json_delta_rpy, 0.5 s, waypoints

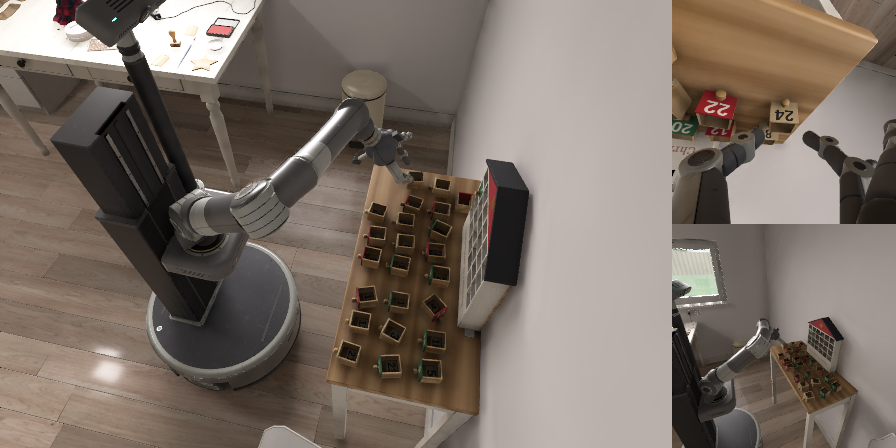R 617 317 71, 61 20 -77, -26 96 4, 51, tips 0 -38 176, 30 124 157, 0 36 178, -30 119 162. Base. Camera 627 -616 1050, -14 56 -81, 97 24 -1

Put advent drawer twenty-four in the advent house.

{"arm": {"position": {"x": 4.6, "y": 1.3, "z": -29.1}, "grip": 0.28, "thumb": {"thumb_x": 0.0, "thumb_y": 4.0, "thumb_z": 0.0}, "index": {"index_x": 0.0, "index_y": -0.4, "index_z": 0.6}, "middle": {"middle_x": 0.0, "middle_y": -5.0, "middle_z": 0.0}, "ring": {"ring_x": 0.0, "ring_y": 5.6, "ring_z": -5.6}}}
